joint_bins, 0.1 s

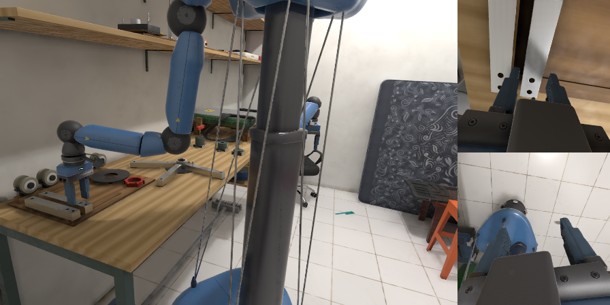R joints 69 -2 115 0 -113 -34, 199 -523 127, 0 0 -100, -57 -82 0, 76. L joints 64 0 100 0 -100 -28, 234 534 55, 0 0 -100, 59 -81 0, 42. Torso joints 720. Base. Camera -716 576 483, 80 -53 -29, -54 -84 5

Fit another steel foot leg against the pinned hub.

128 128 128 128 128 128 206 128 128 123 128 133 128 113 128 128 128 128
